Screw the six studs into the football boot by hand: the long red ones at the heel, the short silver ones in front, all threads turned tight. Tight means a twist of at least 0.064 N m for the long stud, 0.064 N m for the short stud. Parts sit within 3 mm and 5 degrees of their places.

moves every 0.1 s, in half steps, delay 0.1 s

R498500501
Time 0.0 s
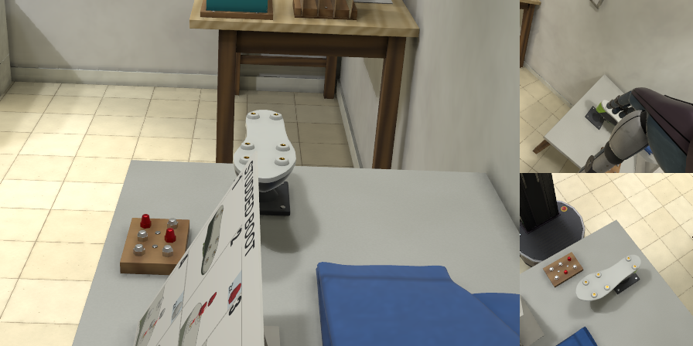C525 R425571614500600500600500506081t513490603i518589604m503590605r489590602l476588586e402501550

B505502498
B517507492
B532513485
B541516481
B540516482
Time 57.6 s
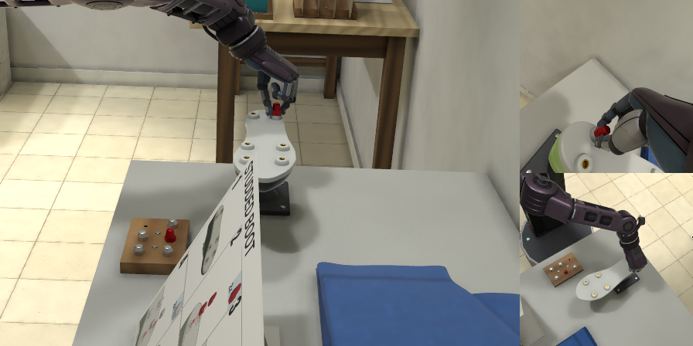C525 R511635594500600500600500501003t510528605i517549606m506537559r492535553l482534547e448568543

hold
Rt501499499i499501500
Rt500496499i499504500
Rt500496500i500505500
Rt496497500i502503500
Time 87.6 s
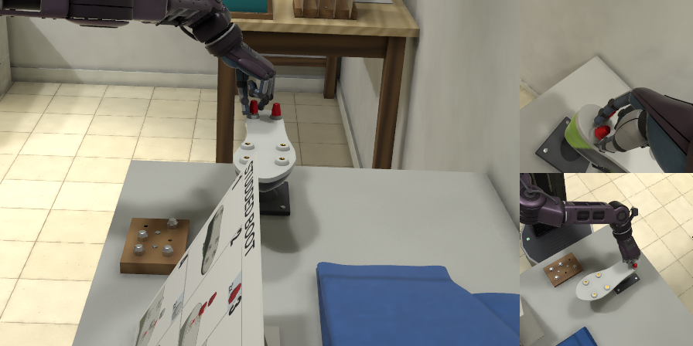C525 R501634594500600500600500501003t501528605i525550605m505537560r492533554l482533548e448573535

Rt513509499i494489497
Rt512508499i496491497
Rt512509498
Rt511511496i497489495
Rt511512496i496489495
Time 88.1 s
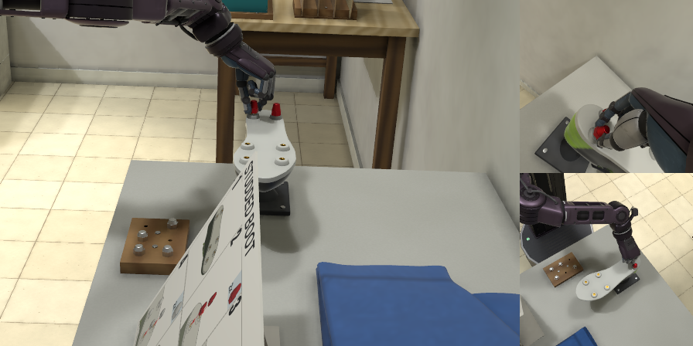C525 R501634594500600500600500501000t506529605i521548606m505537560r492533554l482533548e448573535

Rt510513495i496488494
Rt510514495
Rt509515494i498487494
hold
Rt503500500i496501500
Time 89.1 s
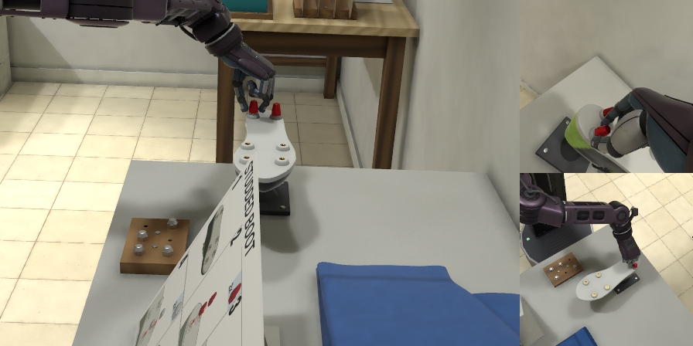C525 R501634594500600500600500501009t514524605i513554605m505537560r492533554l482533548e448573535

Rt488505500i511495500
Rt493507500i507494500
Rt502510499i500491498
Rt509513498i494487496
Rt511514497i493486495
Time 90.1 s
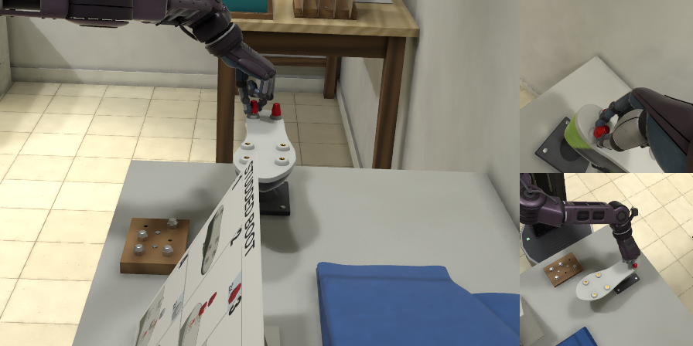C525 R501634594500600500600500501001t507529605i520548606m505537560r492533554l482533548e448573535

Rt510514495
Rt509515494
Rt508516494
Ri500486495
Rt502499500i497502500
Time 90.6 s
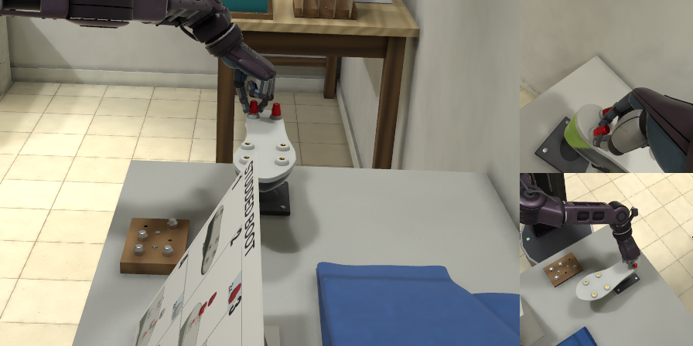C525 R501634594500600500600500501003t512527605i515550605m505537560r492533554l482533548e448573535

Rt502496500i498505500
Rt500496500i499505500
R499500503t496497500i503503500
Rt491501500i508500500
Rt488504500i511496500
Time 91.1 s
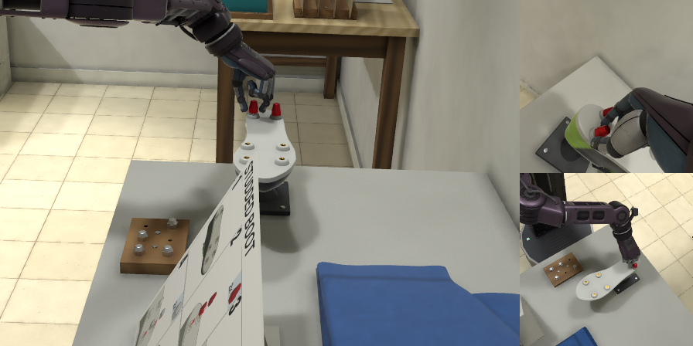C525 R501634594500600500600500501010t513524605i514555605m505537560r492533554l482533548e448573535

Rt491506500i509494500
Rt498508499i503492499
Rt506512498i496489497
Rt511514497i493486495
Rt513509499i495490497
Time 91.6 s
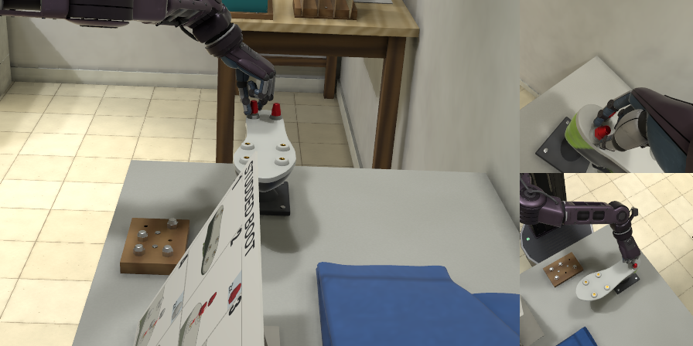C525 R501634594500600500600500501000t503530605i523546605m505537560r492533554l482533548e448573535

Rt512509498
Ri496491496
Rt511511497i496490495
Rt510513495i495489494
Rt510514495
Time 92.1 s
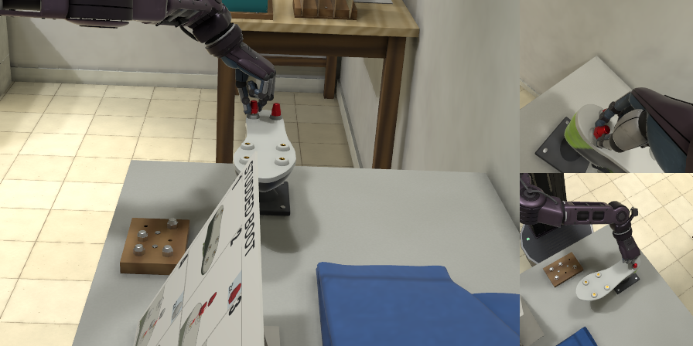C525 R501634594500600500600500501001t507529605i520547605m505537560r492533554l482533548e448573535

Rt510515494
Ri499487495
hold
Rt503500500i498501500
Rt501497500i498504500
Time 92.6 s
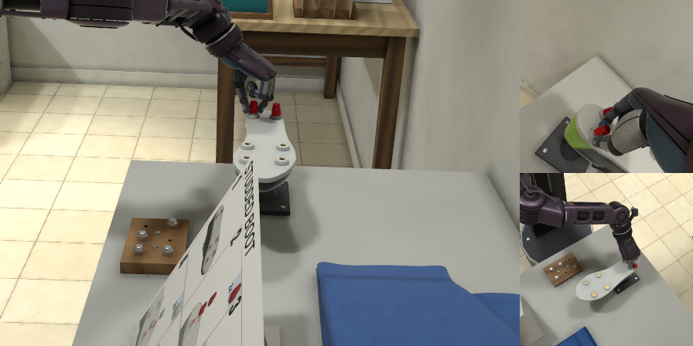C525 R501634594500600500600500501004t513527605i514550605m505537560r492533554l482533548e448573535

Rt501496500i498505500
Rt498497500i501504500
Rt493499500i506501500
Rt489503500i511497500
Rt489506500i511495500
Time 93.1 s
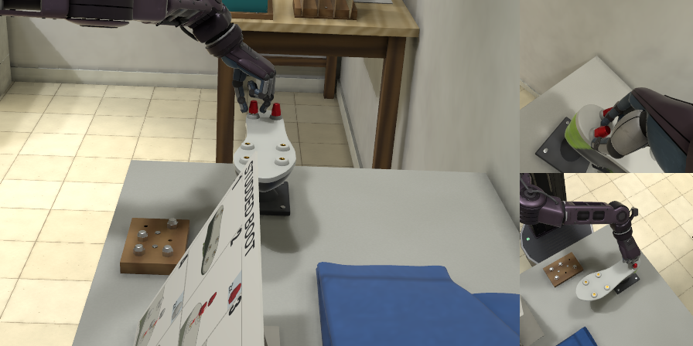C525 R501634594500600500600500501010t511523605i515555605m505537560r492533554l482533548e448573535

Rt495507499i506494499
Rt503511499i498490498
Rt510514498i493486496
Rt511514497i493486495
Rt512509498i495491496
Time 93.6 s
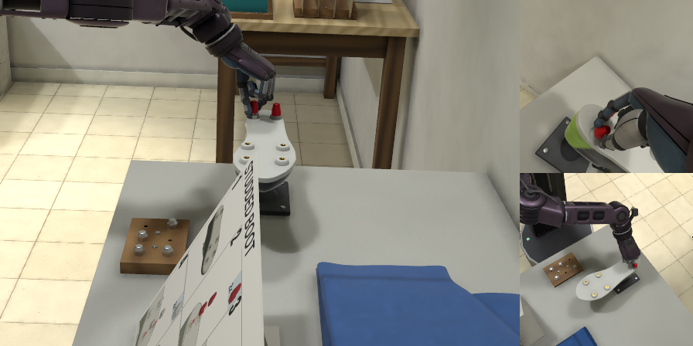C525 R501634594500600500600500501000t503531605i522546605m505537560r492533554l482533548e448573535

Rt512509498
Rt512511497
Rt511513496
Rt510514495i497489495
Rt510515494i497488494
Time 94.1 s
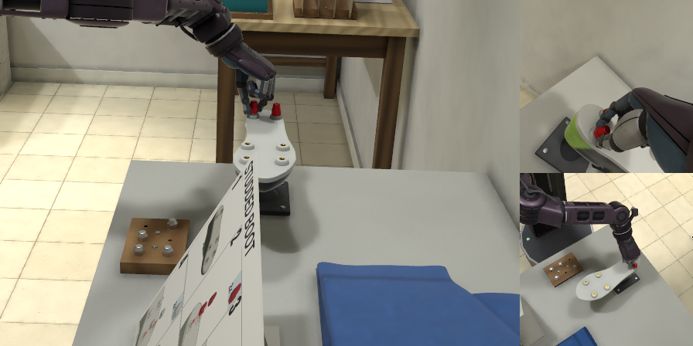C525 R501634594500600500600500501002t508528606i519548605m505537560r492533554l482533548e448573535

hold
Ri499486495
Ri500486495
Rt502499499i498503500
Rt501496500i500505500
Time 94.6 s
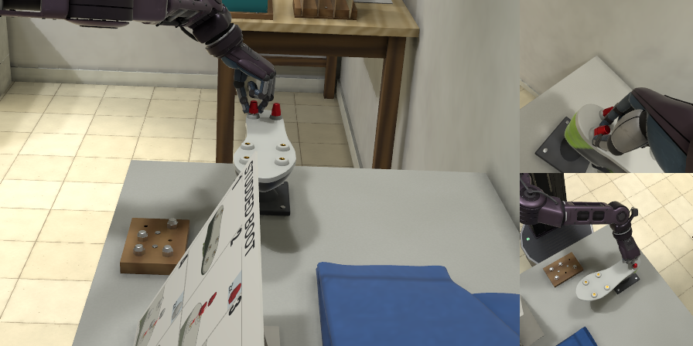C525 R501634594500600500600500501004t514527605i513550605m505537560r492533554l482533548e448573535

Rt499496500
Rt495498500i504503500
Rt490501500i509499500
Rt488505500i511496500
Rt492506500i508494500
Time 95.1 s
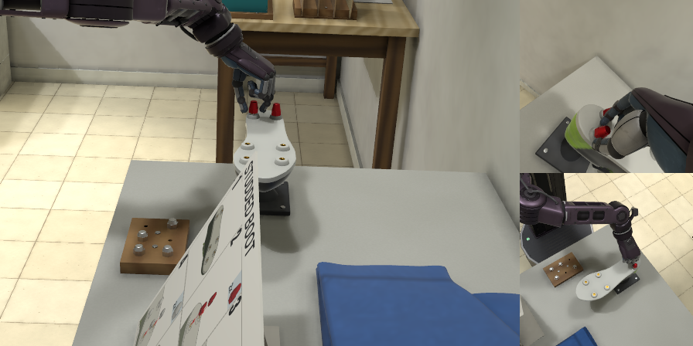C525 R501634594500600500600500501010t509523605i517555605m505537560r492533554l482533548e448573535

Rt500509499i501492499
Rt508513498i495488497
Rt511514497i493486495
Rt512509499i495491497
Rt512509498
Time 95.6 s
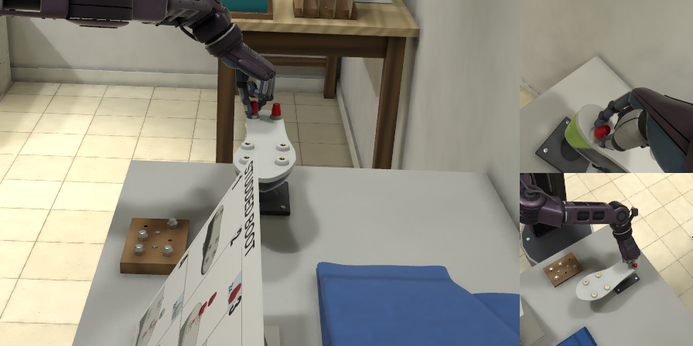C525 R501634594500600500600500501000t504531605i521546605m505537560r492533554l482533548e448573535

Rt512510497
Rt511512496i497489495
Rt510513495
Rt510514495i497488494
Rt509515494i497487494
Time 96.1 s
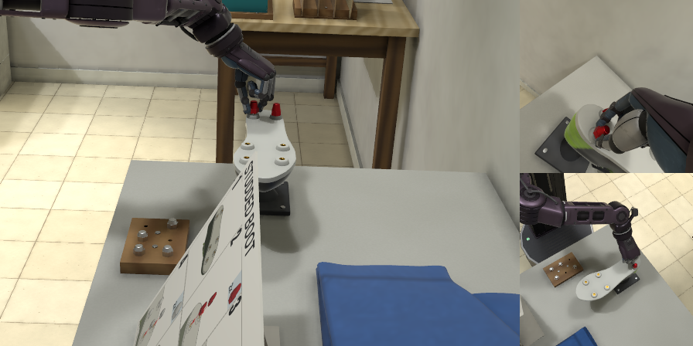C525 R501634594500600500600500501002t508528605i519548606m505537560r492533554l482533548e448573535

hold
hold
Rt503500500i499502500
Rt501497500i499505500
Rt501496500i499505500
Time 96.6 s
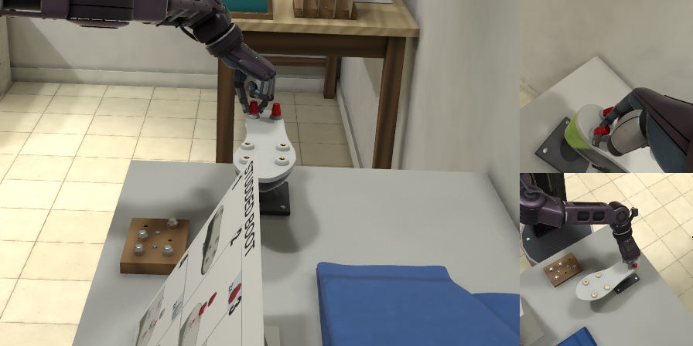C525 R501634594500600500600500501004t513527605i513550605m505537560r492533554l482533548e448573535

Rt497497500i502503500
Rt492500500i507500500
Rt488504500i511497500
Rt489506500i510495500
Rt496508499i504493499
